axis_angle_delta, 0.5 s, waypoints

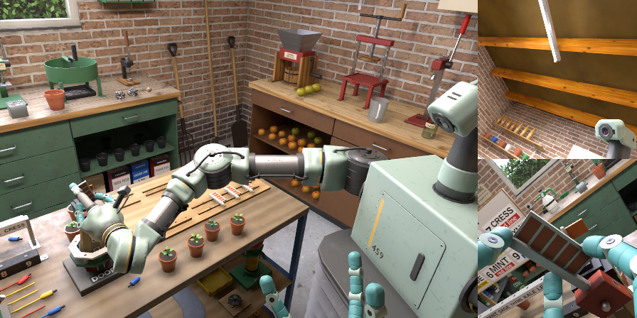R 702 -402 288, 45 -90 1, -34 -18 -92, 53, tips 0 -51 148, 29 17 148, -18 5 147. L 339 119 474, 5 -56 83, -6 82 56, 142, tips 0 82 147, 71 -41 147, -71 -41 147. Base. Camera 557 379 813, -27 -84 -48, -96 28 5

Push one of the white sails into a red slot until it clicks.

right position: 1.5 0.4 1.7; rotation: 0.07 0.99 -0.08 1.7; gripper: 8.0; thumb: 0.0 -1.2 0.0; index: 1.5 0.9 -0.1; middle: -1.7 1.2 0.0
left position: 0.1 -0.3 0.0; rotation: 0.91 0.41 0.05 0.1
base: 0.0 0.0 0.0
